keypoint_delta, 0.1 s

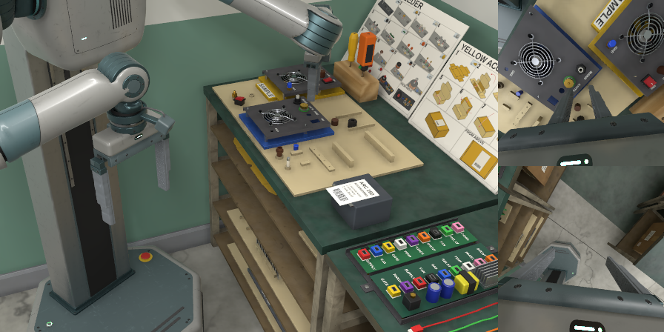R -206 727 940, 0 100 0, -64 0 -77, 128. L 215 934 1767, 0 100 0, 31 0 95, 39. Base. Camera 1027, 1 57 82, 100 -1 0

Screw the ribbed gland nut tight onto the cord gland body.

R499500500501500500501500500 L528508486473500502525500497
